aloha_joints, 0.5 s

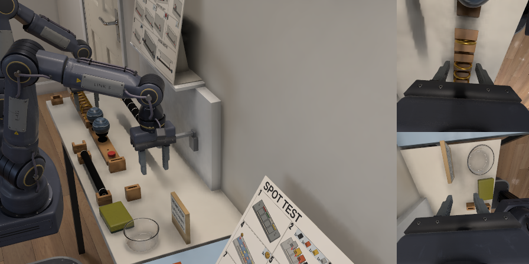R joints -31 11 -57 89 -9 76 -114, 392 -406 180, -1 0 -100, -100 -1 1, 50. L joints -10 9 -24 117 -20 52 89, 356 314 55, -1 0 -100, -100 -2 1, 62. Torso joints 405. Base. Camera 32 -1609 954, 33 82 -47, 92 -38 -2
[-0.168, 0.154, -0.418, 2.046, -0.358, 0.903, 1.560, 0.57, -0.540, 0.191, -1.004, 1.561, -0.159, 1.334, -1.998, 0.46, 0.405, 0.000, 0.000, 0.000]

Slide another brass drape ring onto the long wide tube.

[-0.149, 0.179, -0.424, 2.067, -0.347, 0.848, 1.543, 0.37, -0.540, 0.190, -1.004, 1.561, -0.160, 1.334, -1.998, 0.46, 0.405, 0.000, 0.000, 0.000]
